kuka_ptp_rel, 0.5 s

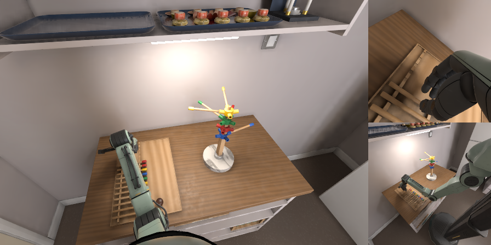R joints -17 26 90 -7 -89 14, 675 176 69, -16 -1 -99, 99 2 -16, 13, tips 20 40 149, 31 72 150, 8 72 150, -13 48 79. Torso joints 696. Base. Head -11 43. Camera 112 -15 821, 72 -14 -68, -19 -98 0

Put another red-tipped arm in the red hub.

PTP_REL {A1 -0.61, A2 0.06, A3 -2.74, A4 -0.50, A5 2.15, A6 0.75}
GRIP(13.1)
